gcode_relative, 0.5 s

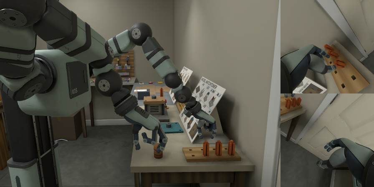R 422 -187 1003, -1 1 -100, 100 0 -1, 44, tips 13 11 105, 20 68 106, 5 68 105, -8 34 56. L 602 141 900, 0 0 -100, -98 -21 0, 18, tips 12 -18 105, 13 -61 106, 5 -37 62, -8 -34 55. Base. Camera 524 -703 1267, -22 95 -22, 98 22 -4

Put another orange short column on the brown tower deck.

T1 G91 G1 X0.0 Y0.0 Z0.0 A0.0 B0.0 C0.0 S44.8
T2 G91 G1 X-0.2 Y-0.7 Z-32.3 A0.0 B0.0 C0.0 S18.9
